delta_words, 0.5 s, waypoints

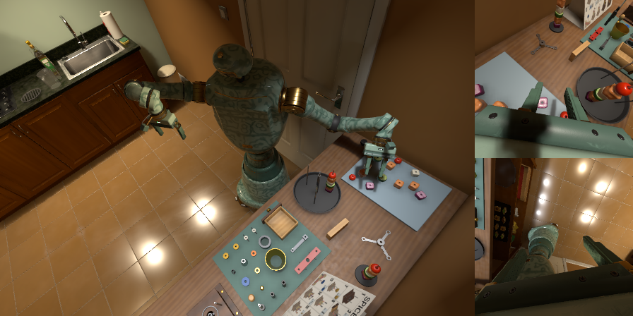R -436 740 707, 0 100 0, -94 0 34, 110. L 413 965 547, -24 72 -65, -94 0 34, 43. Base. Camera 1980, -15 80 58, 98 19 0

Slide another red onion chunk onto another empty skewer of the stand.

R right 0 L right 188 down 46 near 52 tipnear 1 ccw 33 B500500500
